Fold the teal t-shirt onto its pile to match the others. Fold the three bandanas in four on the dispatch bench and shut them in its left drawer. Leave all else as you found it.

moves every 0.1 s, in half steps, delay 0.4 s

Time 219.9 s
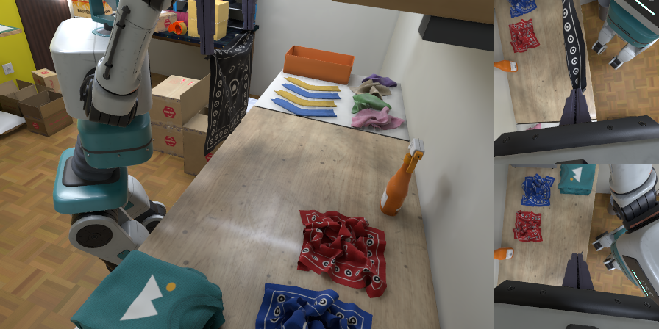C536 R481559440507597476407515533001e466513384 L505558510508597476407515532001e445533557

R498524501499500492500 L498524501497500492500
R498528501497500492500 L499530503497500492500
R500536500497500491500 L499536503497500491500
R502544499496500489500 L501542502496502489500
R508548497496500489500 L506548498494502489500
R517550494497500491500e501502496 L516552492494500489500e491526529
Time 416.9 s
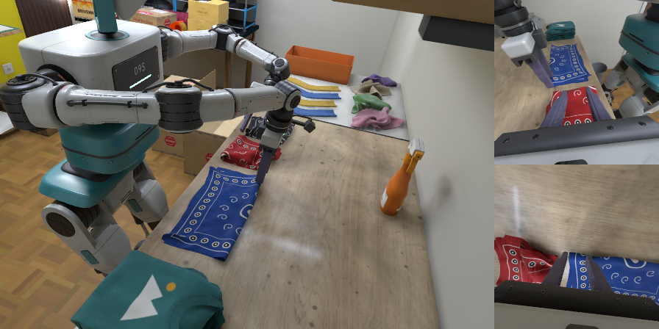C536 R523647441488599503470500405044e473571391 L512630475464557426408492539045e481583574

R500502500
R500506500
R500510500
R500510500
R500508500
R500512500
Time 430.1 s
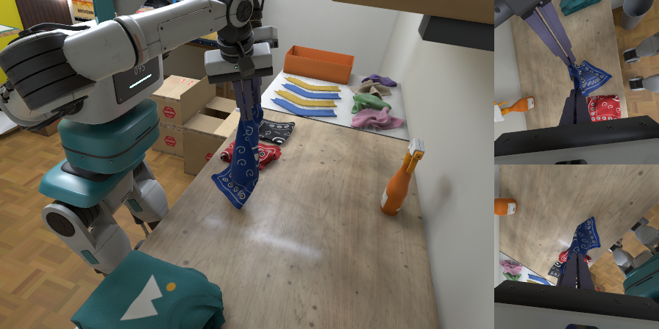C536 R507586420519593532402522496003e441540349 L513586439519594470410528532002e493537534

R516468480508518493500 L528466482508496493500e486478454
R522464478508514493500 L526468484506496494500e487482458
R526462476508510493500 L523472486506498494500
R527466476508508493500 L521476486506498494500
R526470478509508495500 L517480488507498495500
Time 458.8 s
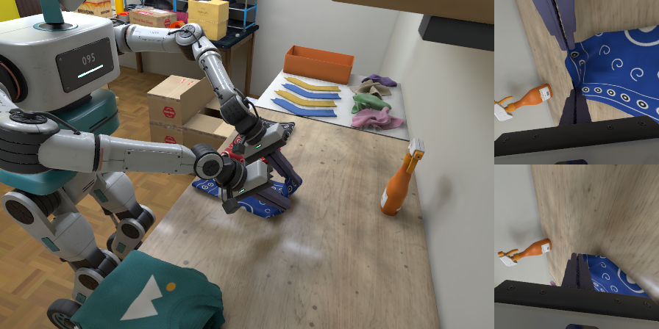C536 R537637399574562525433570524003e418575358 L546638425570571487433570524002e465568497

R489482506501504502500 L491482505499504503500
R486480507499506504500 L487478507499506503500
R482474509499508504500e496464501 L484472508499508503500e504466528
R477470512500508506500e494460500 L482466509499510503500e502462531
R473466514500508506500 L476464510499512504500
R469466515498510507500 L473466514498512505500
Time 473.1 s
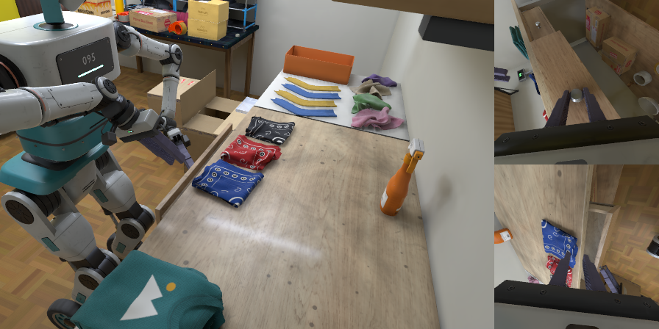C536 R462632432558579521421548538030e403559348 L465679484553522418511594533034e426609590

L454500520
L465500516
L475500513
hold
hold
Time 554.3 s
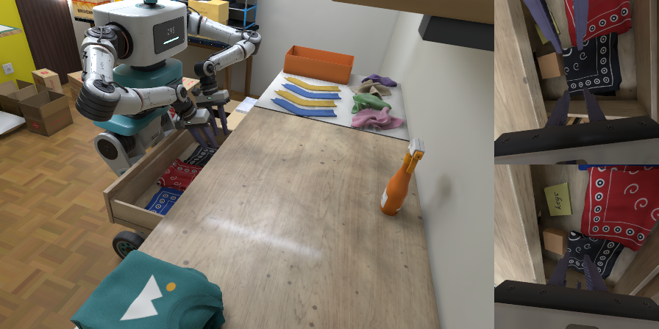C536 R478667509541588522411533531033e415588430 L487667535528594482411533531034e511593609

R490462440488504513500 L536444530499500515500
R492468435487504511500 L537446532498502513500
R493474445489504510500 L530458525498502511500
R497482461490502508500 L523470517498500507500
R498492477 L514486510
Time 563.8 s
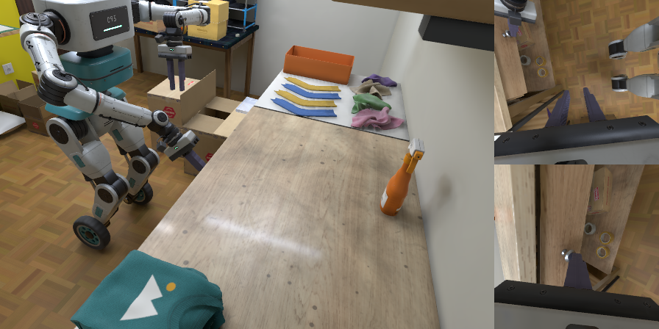C536 R482681480570570484434571523000e374598463 L437638567506598482406511533034e452579651

R523498488
R523498488
R523498488
R523498488
R521498488
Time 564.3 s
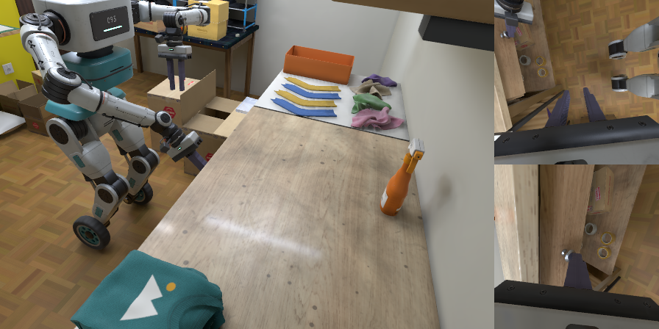C536 R485681479570570484434571523000e377597464 L437638567506598482406511533034e452579651

R519498489
R518498490
R518498490
R518498490
R518498490
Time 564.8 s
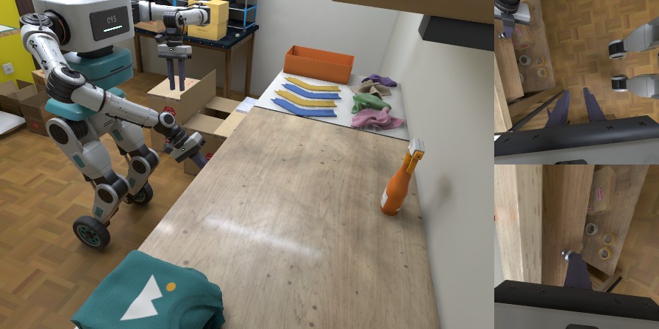C536 R488681478570570484434571523000e379597466 L437638567506598482406511533034e452579651

R518498490
R518498490
R518498490
R518498490
R518498490
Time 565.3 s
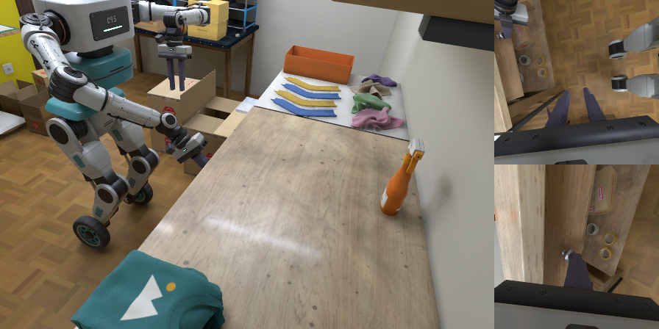C536 R489681477570570484434571523000e380597467 L437638567506598482406511533034e452579651

R521498488
R502504499500500500500
hold
hold
hold
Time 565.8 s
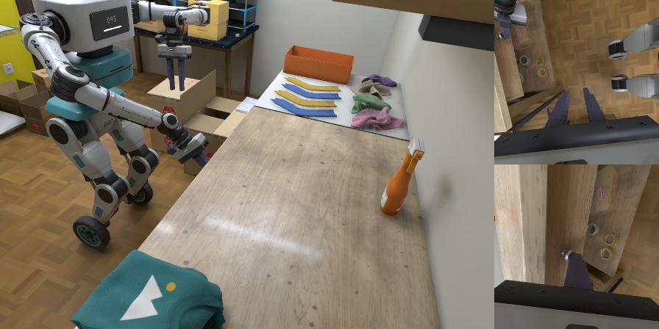C536 R490681477570570484434571524000e381597468 L437637567506598482406511533034e452579651

hold
hold
R500500500
R483498506
R460492514
R443488518
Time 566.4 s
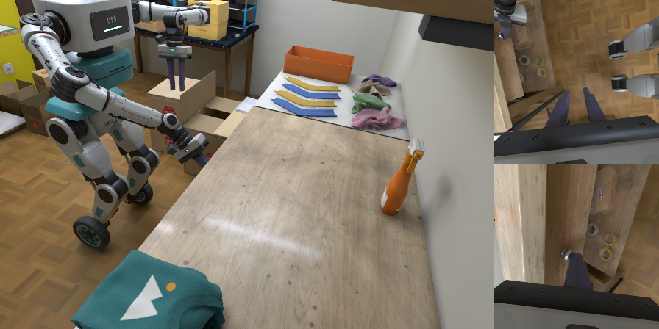C536 R490681477569570484434571524000e381597467 L438638567506598482406511533034e452579651

R438486522
R443488520
R453490517e470492481
R472494510
hold
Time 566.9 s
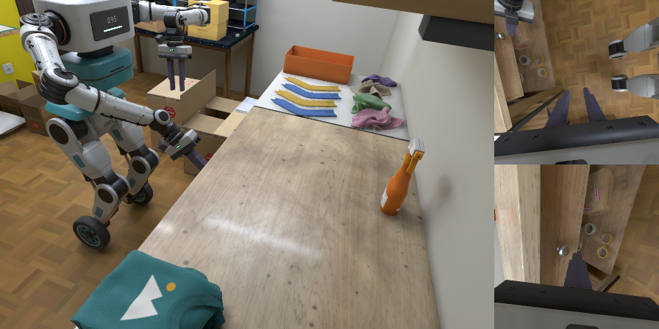C536 R481679480570570484434571523000e375597463 L438638567505598482406511533034e452579651

hold
hold
R490492501501500504540 L500500500500500500540
R476480504503500508540 L500500500500500500540
R460468508503500509540 L500500500500500500540
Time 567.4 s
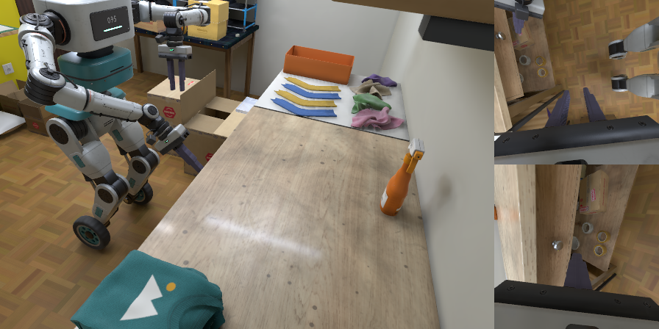C536 R473677483570570484434571524000e368596459 L438638567505598482406511533034e452579652

R450458509505498513540 L500500500500500500540
R446454508505498515540 L500500500500500500540
R446454508507500514540 L500500500500500500540
R444456509507500514540e469456485 L500500500500500500540
R444454509505500515540e468458486 L500500500500500500540
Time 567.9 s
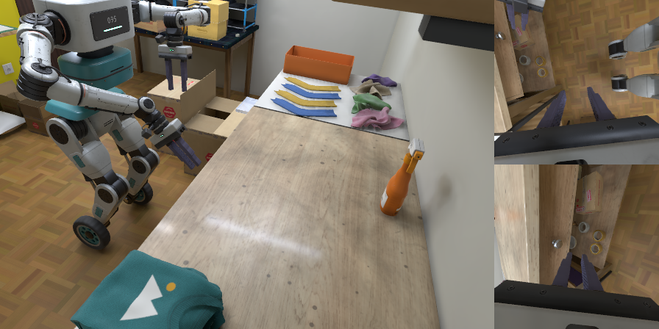C536 R465670484565575487429566525041e364589455 L438638567505598482406511533073e452579651

R444452509505500515527 L500500500500500500540
R446454508505498515500 L500500500500500500529
R458462506505498513500
R470474506503500509500
R484488503
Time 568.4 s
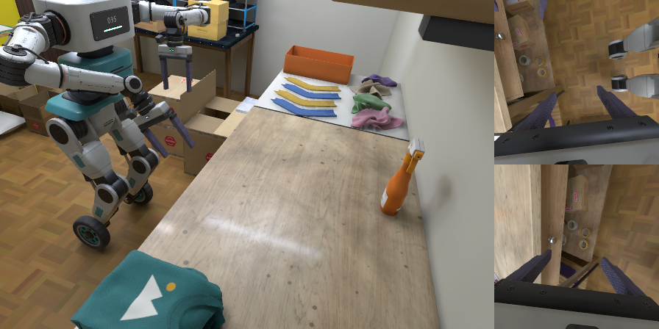C536 R451659486555583491422555528128e356581452 L438638567505598482406511533110e452579652

hold
hold
R502500499
hold
hold
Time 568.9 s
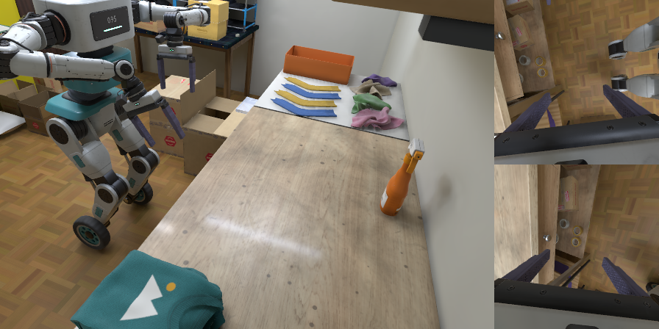C536 R443652488548587494417548529128e350576450 L438638567505598482406511533128e452579652

hold
hold
hold
hold
hold
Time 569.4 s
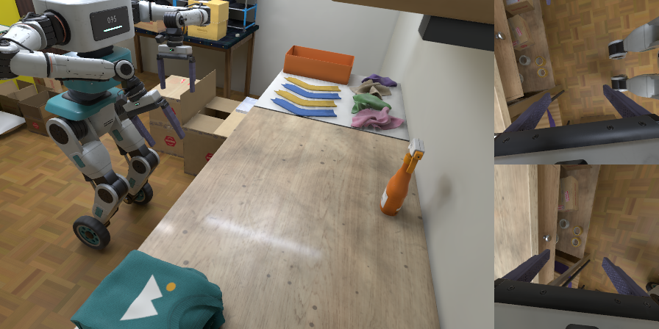C536 R443651488548587494417548529128e350576450 L438638567505598482406511533128e452579652

hold
hold
hold
hold
hold
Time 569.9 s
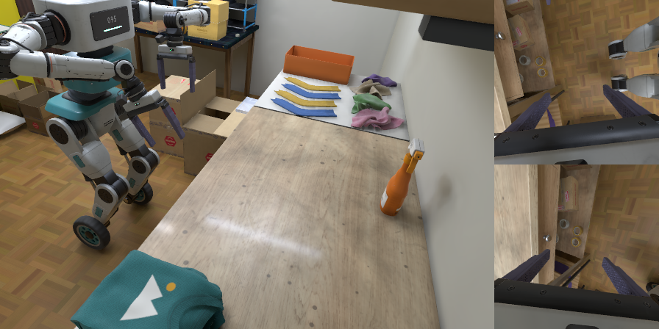C536 R443651488548587494417548529128e350576450 L438638567505598482406511533128e452579652

done
